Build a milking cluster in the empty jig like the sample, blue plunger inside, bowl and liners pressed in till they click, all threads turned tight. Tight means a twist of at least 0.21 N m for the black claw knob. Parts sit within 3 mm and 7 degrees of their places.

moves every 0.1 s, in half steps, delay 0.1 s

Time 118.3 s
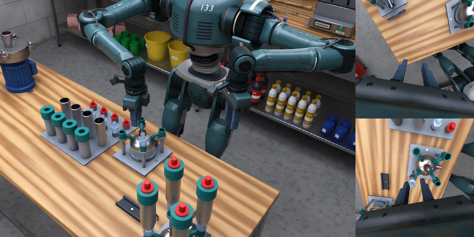C537 R470686489500600500530499595028e425623549 L547663460500600500472501596038e621610474

R434506574500536500503
R434512574501536502500
R434516571501536502500
R434520571500536500500
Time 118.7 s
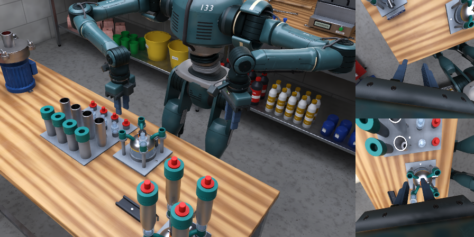C537 R453688507500600500557499582031e410623571 L547663460500600500472500596038e621610475

R435522570500536500503
R435526570502534499500
R435528570503534500500e481500585
R435530570501536502500e486498585
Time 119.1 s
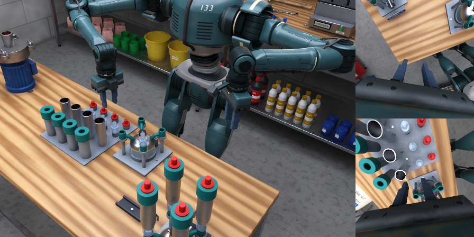C537 R439693522501600500577499563034e404625591 L547663460500600500472500596038e621610475

R437532568500536500500e494504582
R439540567500536500500e498504581
R442546565500534500500
R445552559500534500500
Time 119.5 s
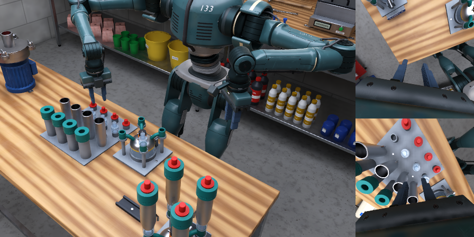C537 R425701537501600500592499540034e403625608 L547663460500600500472501596038e621610475

R450558553501534502500
R466558538501530502500
R481552521500522500500
R492532509500512500500
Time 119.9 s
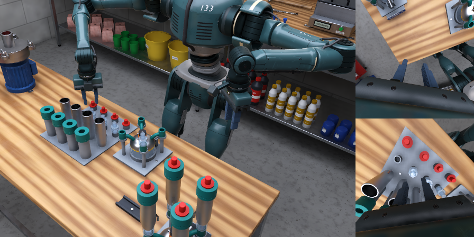C537 R416712546501600501598499519034e404627615 L547663460500600500472501596038e621610475

hold
hold
hold
hold
R500516500
